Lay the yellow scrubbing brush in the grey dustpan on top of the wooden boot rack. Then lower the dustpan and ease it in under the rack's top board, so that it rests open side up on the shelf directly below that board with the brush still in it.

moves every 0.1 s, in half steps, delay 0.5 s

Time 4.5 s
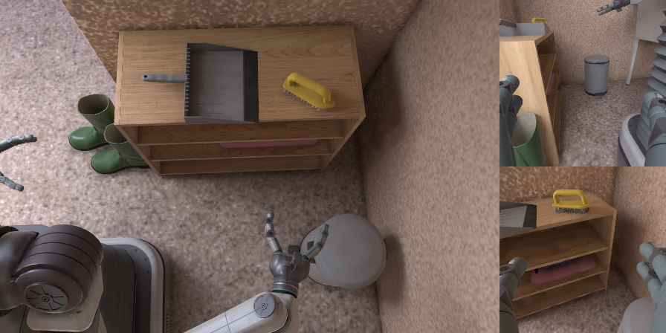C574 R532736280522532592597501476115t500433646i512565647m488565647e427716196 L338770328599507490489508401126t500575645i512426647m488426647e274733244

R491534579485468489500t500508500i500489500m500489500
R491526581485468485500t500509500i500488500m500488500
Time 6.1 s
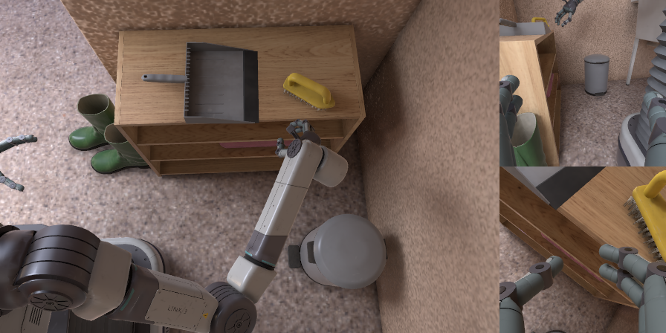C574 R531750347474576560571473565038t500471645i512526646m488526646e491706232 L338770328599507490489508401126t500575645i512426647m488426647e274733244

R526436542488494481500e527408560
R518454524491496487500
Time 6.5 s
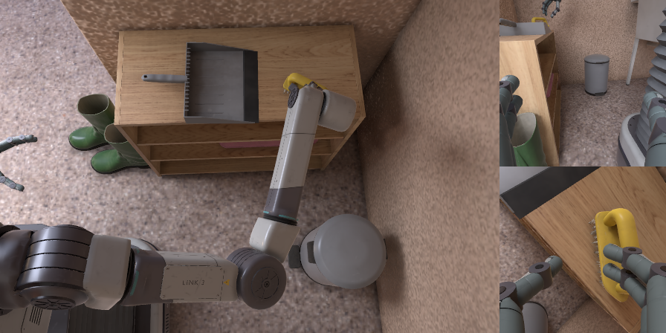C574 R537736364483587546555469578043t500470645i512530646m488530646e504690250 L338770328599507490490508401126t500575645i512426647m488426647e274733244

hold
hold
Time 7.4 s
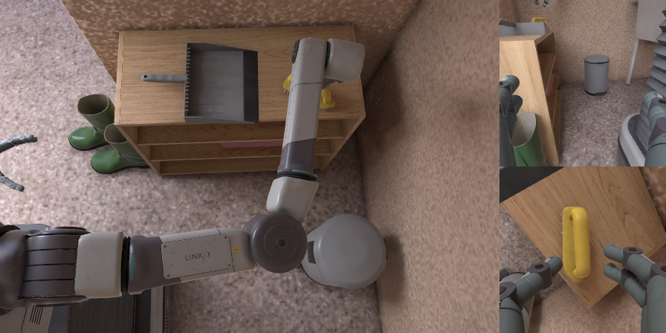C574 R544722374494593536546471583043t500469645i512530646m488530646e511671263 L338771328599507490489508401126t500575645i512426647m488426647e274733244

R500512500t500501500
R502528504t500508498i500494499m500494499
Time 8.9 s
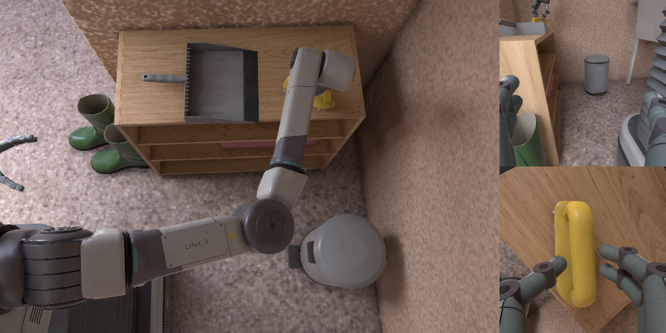C574 R545741379494593536546471584035t500474645i512526647m488526647e506681271 L338771328599507490490508401126t500575645i512426647m488426647e274733244

R500496498
R502496496
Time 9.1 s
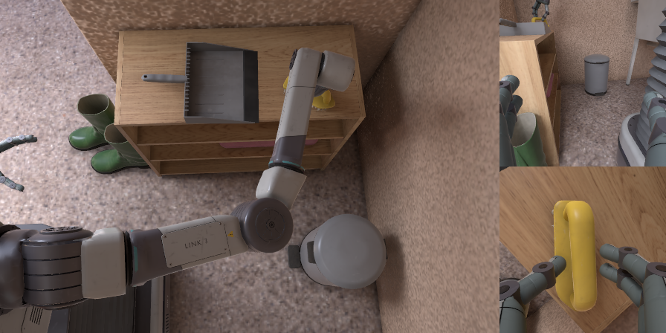C574 R545742379494593536546471584035t500474645i512526647m488526647e506681271 L338771328599507490490508401126t500575645i512426647m488426647e274733244

R500496496
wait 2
Rt500504500i500495500m500495500
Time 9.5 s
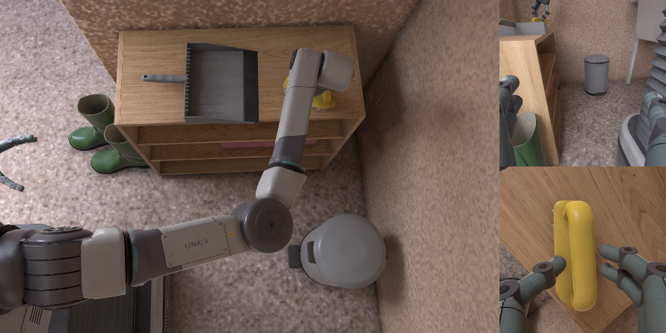C574 R545742379494593536546470584035t500474645i512526647m488526647e506681271 L338771328599507490489508401126t500575645i512426647m488426647e274733244

hold
Rt500504500i500495500m500495500
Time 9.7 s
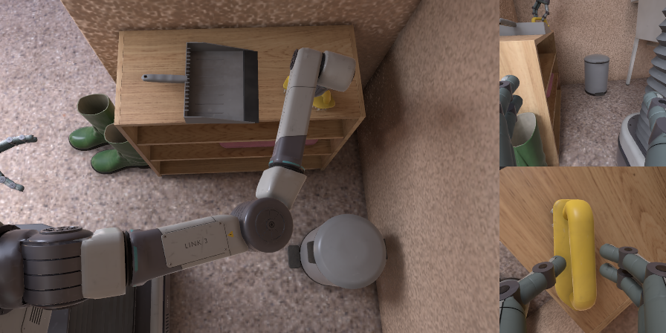C574 R546742379494593536546471583035t500474645i512526647m488526647e506681271 L338771328599507490489508401126t500575645i512426647m488426647e274733244

Rt500504500i500495500m500495500
Rt500504500i500495500m500495500
Rt500504500i500495500m500498500
Rt500502499i500498499m500497499
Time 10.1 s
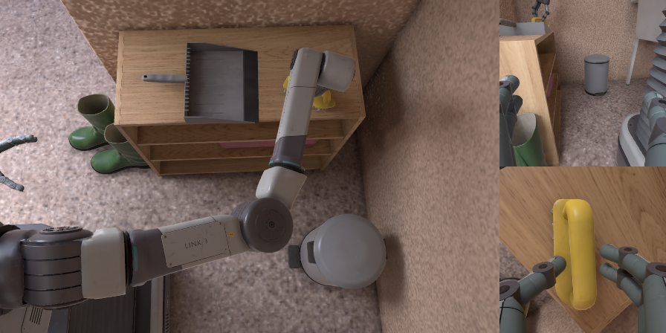C574 R546742379494593536546470583034t500474645i512525647m488525647e506681271 L338771328599507490489508401126t500575645i512426647m488426647e274733244

Rt500509497i500493497m500492497
Rt500515494i500489495m500487495
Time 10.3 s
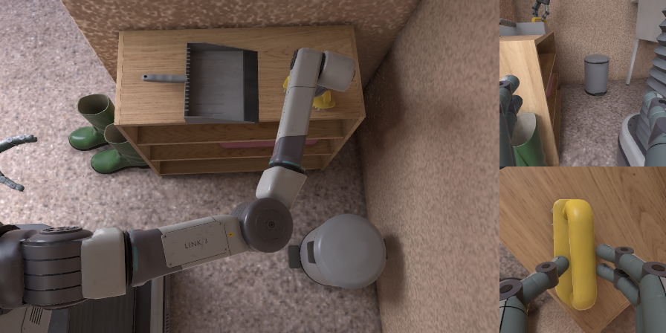C574 R546742379494593536546470583027t500478645i512521647m488521647e506681271 L338771328599507490489508401126t500575645i512426647m488426647e274733244

Rt500517493i500487495m500486495
R498484496
R498466496i500488496
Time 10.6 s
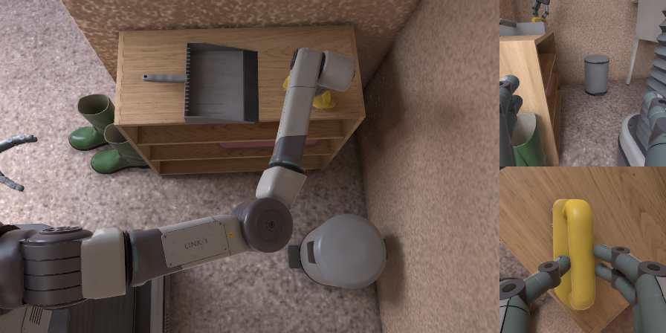C574 R546742379494593536546470583023t500479646i512519647m488520647e506681271 L338771328599507490489508401126t500575645i512426647m488426647e274733244

R491448495500504500500
R477438494500508500500
R461436495500514500500e516468478
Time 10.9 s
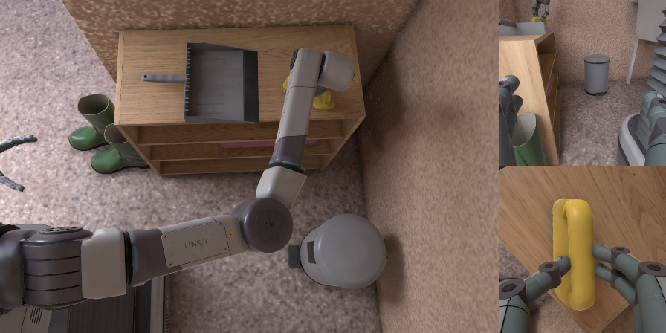C574 R546742379494593536546470584021t500480645i512518646m488519646e506681271 L338771328599507490489508401126t500575645i512426647m488426647e274733244

R444442499500522500500
R426450501500528500500
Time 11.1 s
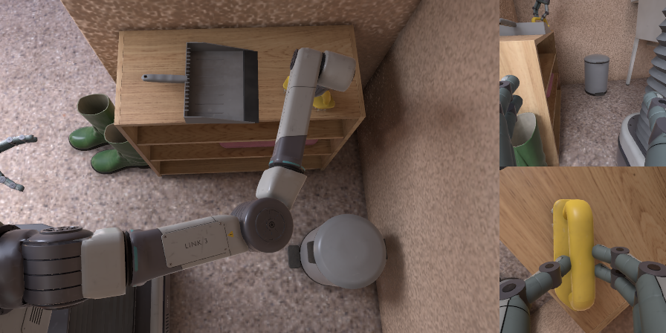C574 R545741379494593536546471584020t500480645i512517646m488519646e506681271 L338771328599507490489508401126t500575645i512426647m488426647e274733244

R412458502500532500500
R404466503500536500500
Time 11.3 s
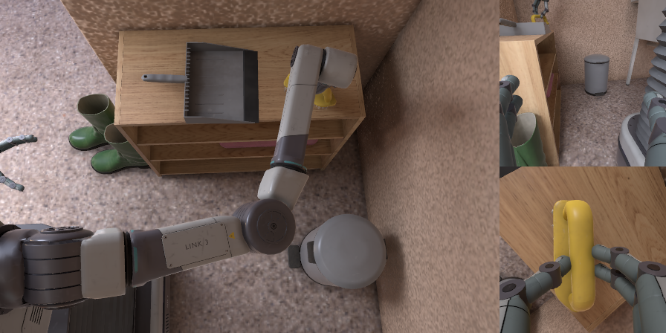C574 R545737379494593536547471583020t500480645i512517646m488518646e507679270 L338771328599507490489508401126t500575645i512426647m488426647e274733244

R404474503500538500500
R402478505502538500500
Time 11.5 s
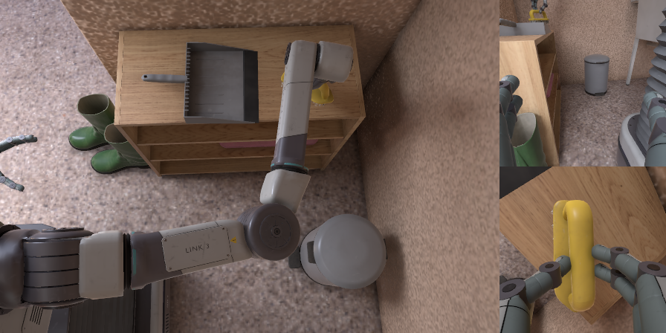C574 R541730379496593536551471581020t500480645i512517646m488518646e509675267 L338770328599507490489508401126t500575645i512426647m488426647e274733244

R406484504502536502500
R402490505500538502500
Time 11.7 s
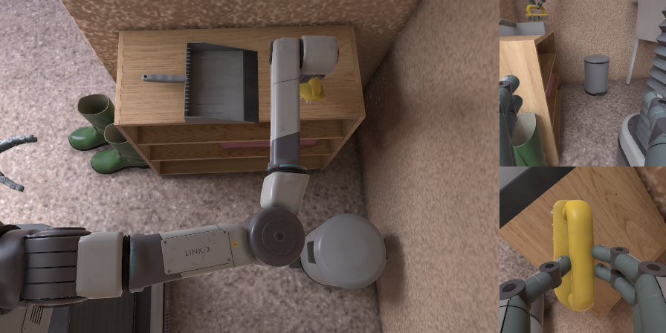C574 R534725380500593536559471575020t500480645i512517646m488518646e510672264 L338771328599507490489508401126t500575645i512426647m488426647e274733244

R404498509500538500500
R403502511500538500500
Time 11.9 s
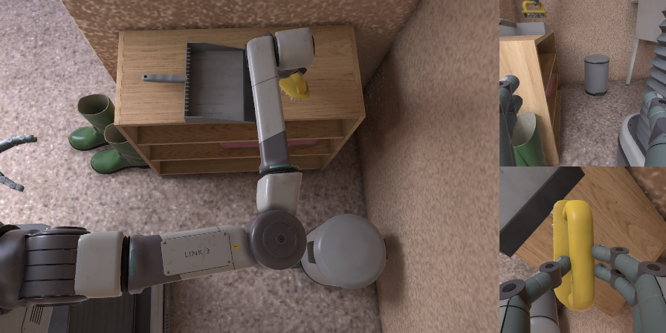C574 R524722381505593536569471566020t500480645i512517646m488518646e511671263 L338771328599507490490508401126t500575645i512426647m488426647e274733244

R403506511500538502500
R405512511500536500500
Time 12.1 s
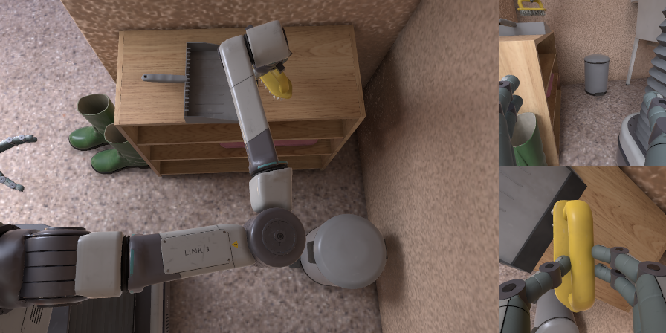C574 R513720382511593535577470556020t500480645i512517646m488518646e510672264 L338771328599507490489508401126t500575645i512426647m488426647e274733244

R413516510500534500500
R424514509500530500500
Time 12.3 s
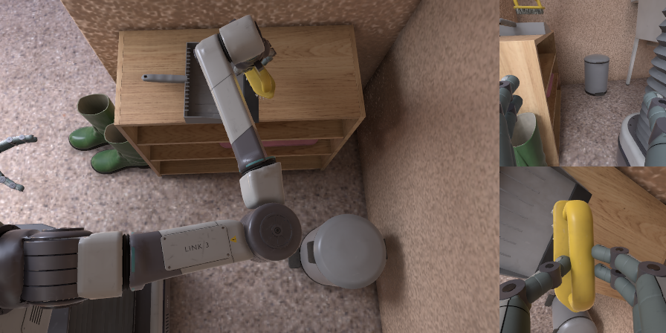C574 R503719383515593533585470544020t500480645i512517646m488518646e508676268 L338771328599507490489508401126t500575645i512426647m488426647e274733244

R438512506500524500500
R458508502500514500500
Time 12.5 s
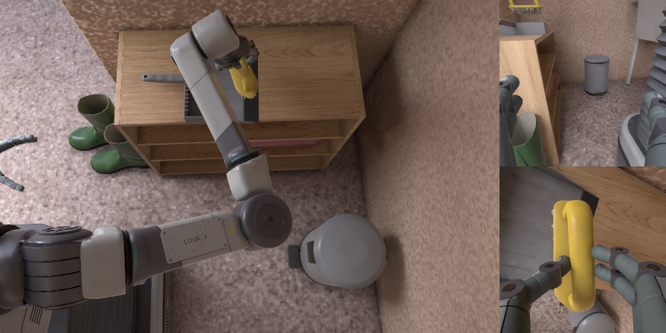C574 R493720384520593531590470532020t500480645i512517646m488518646e504683274 L338771328599507490489508401126t500575645i512426647m488426647e274733244

R482502500500506500500
hold
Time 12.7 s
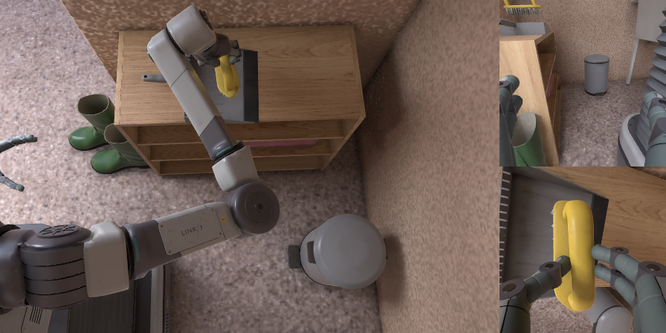C574 R482721386524593528594471519020t500480645i512517646m488518646e499690281 L338771328599507490489508401126t500575645i512426647m488426647e274733244

hold
hold
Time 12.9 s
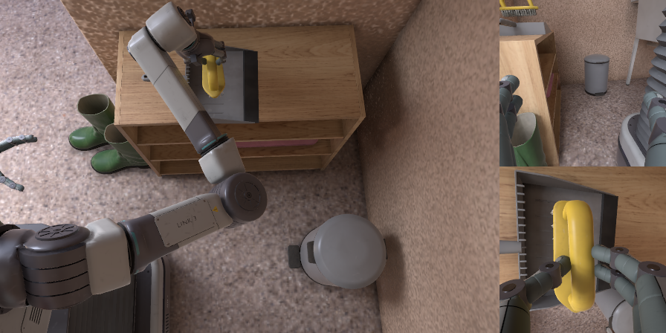C574 R474723387527593525595471508020t500480645i512517646m488518646e493695287 L338771328599507490490508401126t500575645i512426647m488426647e274733244

hold
hold
